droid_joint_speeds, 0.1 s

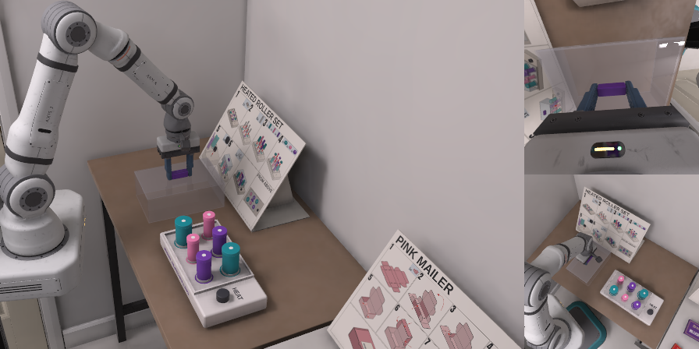R joints -26 18 122 0 40 -77, 442 189 119, 0 0 -100, -97 -23 0, 50. Torso joints 524. Base. Camera 349 -1252 1085, 19 81 -56, 98 -19 5

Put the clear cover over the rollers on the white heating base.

[0.25, -0.38, -0.11, 0.00, 0.51, 0.38, 0.64, 0.000, 0.000, 0.000, 0.00]
